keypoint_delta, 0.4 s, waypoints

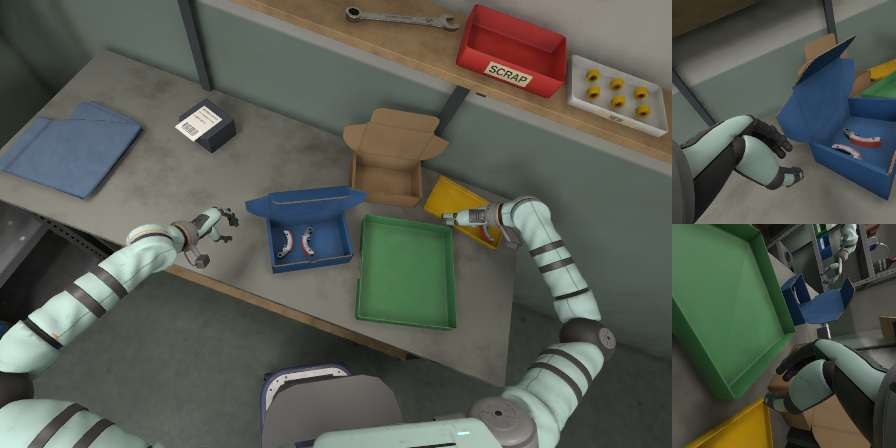R 456 795 394, 1 93 36, -100 1 0, 27, tips 12 20 105, 18 59 105, 3 59 105. L -142 757 310, 45 89 6, -22 17 -96, 24, tips 13 -21 105, 18 -57 105, 3 -58 105. Base. Camera 1757, 13 90 41, 99 -15 0

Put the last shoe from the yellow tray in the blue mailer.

R651519516512492515503497512t500500500i500500500m500500500 L500500500500500500500500500t501501500i500500500m500501500 B500500500
